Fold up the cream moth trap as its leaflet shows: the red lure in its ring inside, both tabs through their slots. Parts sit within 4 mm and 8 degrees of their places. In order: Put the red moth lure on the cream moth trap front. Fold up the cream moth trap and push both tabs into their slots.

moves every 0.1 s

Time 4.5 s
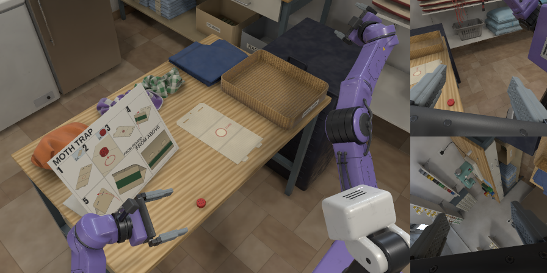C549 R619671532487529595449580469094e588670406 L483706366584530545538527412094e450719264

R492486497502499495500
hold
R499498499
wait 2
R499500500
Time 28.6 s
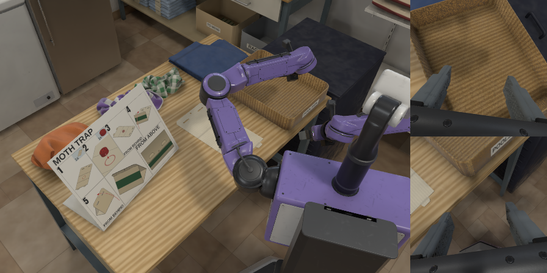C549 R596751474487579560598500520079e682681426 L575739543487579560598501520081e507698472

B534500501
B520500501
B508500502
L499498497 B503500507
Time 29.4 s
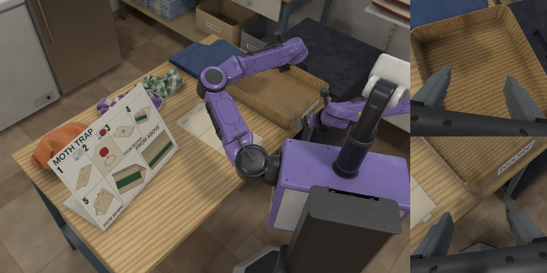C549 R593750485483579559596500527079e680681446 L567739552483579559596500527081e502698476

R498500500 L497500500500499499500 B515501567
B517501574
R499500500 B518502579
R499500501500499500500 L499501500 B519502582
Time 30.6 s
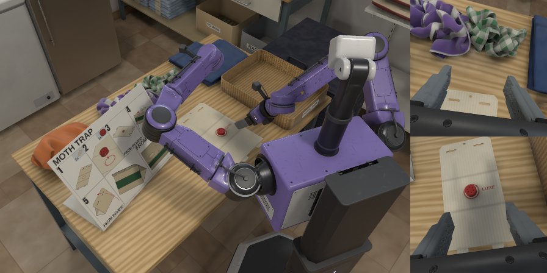C549 R535750489453579540565500576079e632681503 L476739530454579540565500576081e465698433

R502500500500501500500
R502500501 L503500501
hold
hold
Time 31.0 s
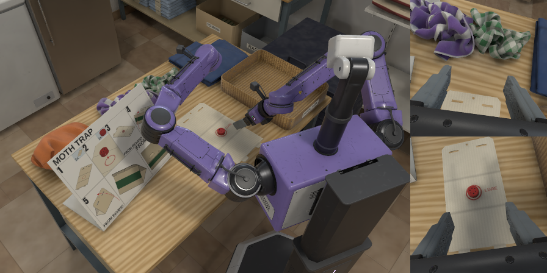C549 R534750489453579539564500576079e631681504 L475739530453579540564500577081e465698432

L499500500500501500500
hold
hold
hold
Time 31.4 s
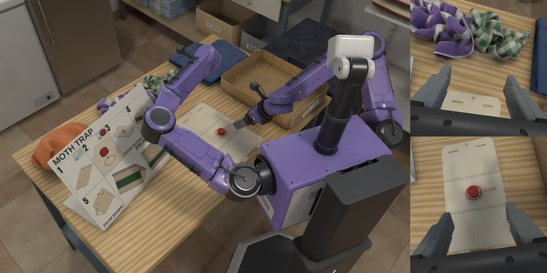C549 R534750489453579540565500576079e631681504 L475739530453579540565500576081e465698432

R504505498498500497500 L500506500498500498500 B500500500
R508511495495500494500 L500513501496500495500
R515520492491500489500 L501523501492500491500
R520526489488500486500 L501531502490500488500
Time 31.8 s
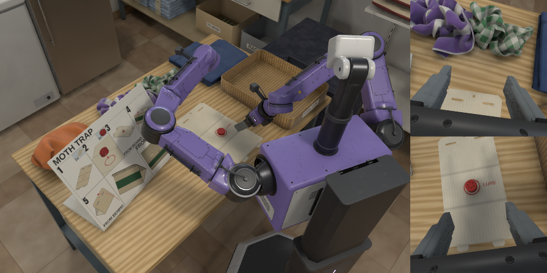C549 R536753487457583536565500576079e631682505 L475742530457582537565500576081e465700433

R524531486485500483500 L501537502488500486500
R525532484484500482500 L501540502487500484500
R525532484483500481500 L501541502486500484500
R526532484484500481500 L502542502486500483500
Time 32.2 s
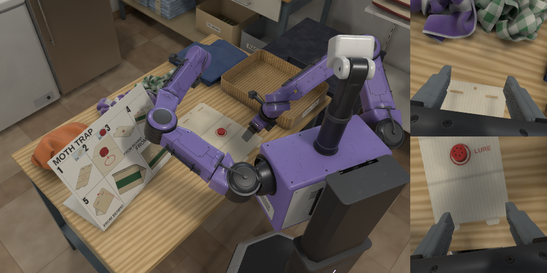C549 R544764483475595521565500576079e630687507 L476755531472593524565500576081e466705438

R526532485484500481500 L502541502486500483500
R525532486485500482500 L502541502486500484500
R518532489488500486500 L502540502487500485500
R512531493492500490500 L502539501488500486500
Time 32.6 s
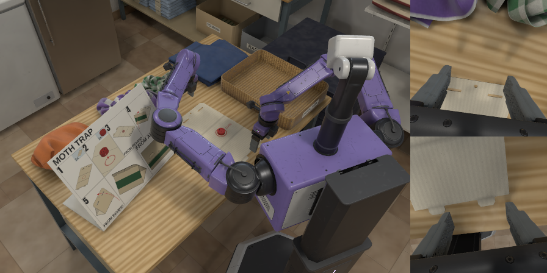C549 R552774478495600504565500576079e627693510 L476769532490599508565500576081e470711444

R506525497495500495500 L502535500491500489500
R502518499 L502529499
R500510500 L502522498
L502515499
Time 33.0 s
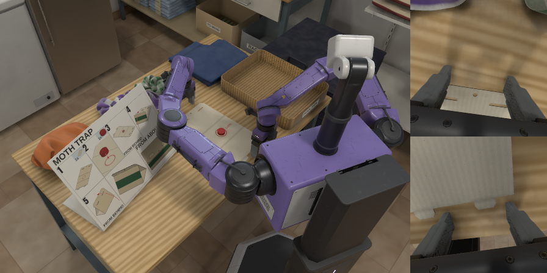C549 R554781478500600500565500576080e625697511 L477780531500600500565500576081e473717448

L500508499
hold
hold
R498502502 L502502498
R496501505 L504501496
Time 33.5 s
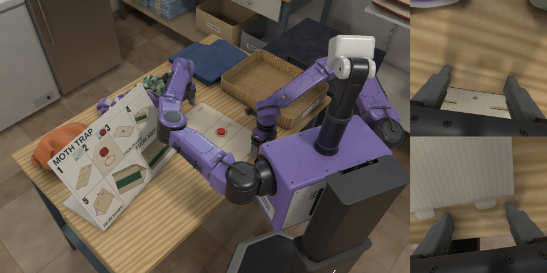C549 R553781477500600500565500576079e625697511 L477781531500600500565500576081e472718448

R494501507 L506501494
R492501508 L507501494
R494499505500499500500 L505499496
R497497502 L503497498
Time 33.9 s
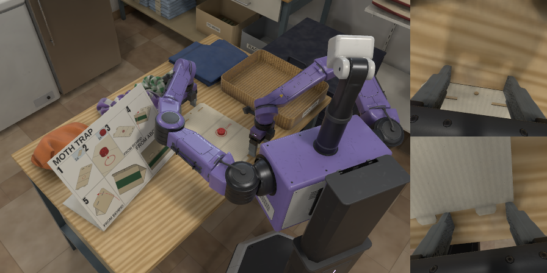C549 R552781479500600500565500576079e624697511 L479781530499600501565500576081e471717446

R500497500 L501497500
R502497499 L499498502499500499500
R502500498 L499501502
R502503498 L498503501
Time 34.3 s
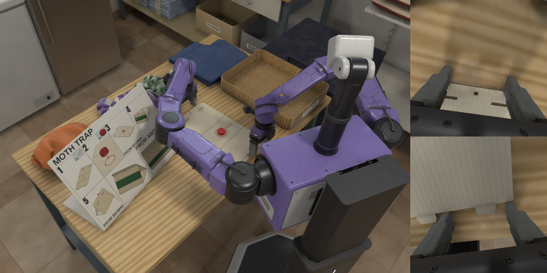C549 R552780479500600500564500577079e624697511 L479780530500600500564500576081e471717447

R499504501 L501503499
R496502503 L503501497
R496499503 L504498497
R497495502 L502494498
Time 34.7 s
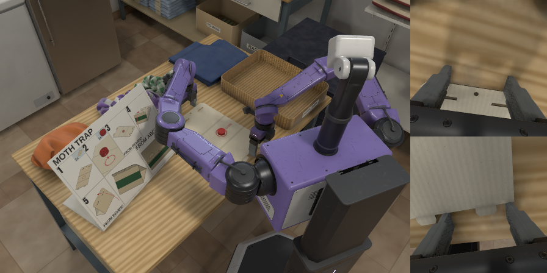C549 R552781479500600500564500577079e624697511 L479781530500600500564500577081e471717446

R497489502 L503486498
R496483503 L504479497
R495478504 L507472495
R494476505 L509470494
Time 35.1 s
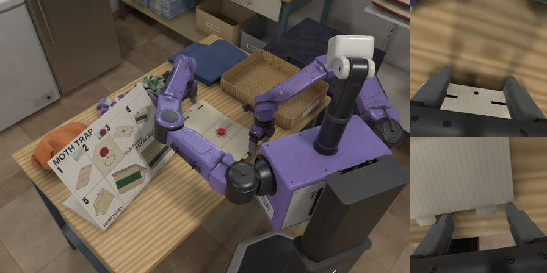C549 R551777479501600499564500577079e625695510 L479775529499600501564500577081e471714446

R492475507 L511469492
R491476508 L513470491
R489477509 L514472490
R490481509 L513476490
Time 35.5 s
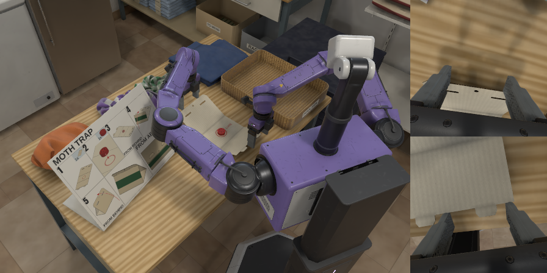C549 R549769481501600500564500577079e625692509 L482765527499600500564500577081e470709444

R494491505 L507489495
R500503500 L500504501
R505514496 L493518507
R508520494 L490526509
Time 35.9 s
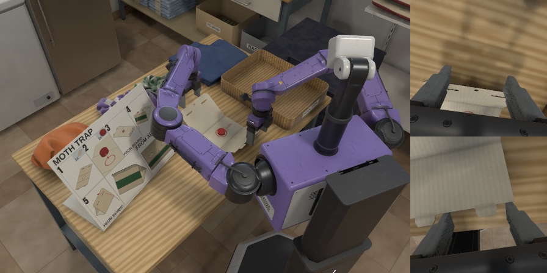C549 R549768482500600500564500577079e625691509 L483763526499600500564500577081e470708443

R507524494 L490532509
R507525495 L491533508
R506518496 L493525507
R506510495500500500500 L495515505
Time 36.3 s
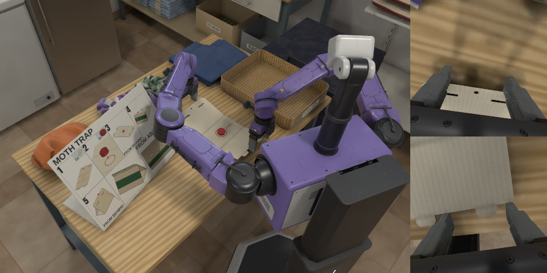C549 R551775480500600500564500577079e625694510 L479773529500600500564500577081e471713446

R510503490496500496500 L497508504
R514501484492500491500 L498506502500500500460
R508502480489500486500 L499505501500500500460
R498504479486500484500 L499503500500500500460
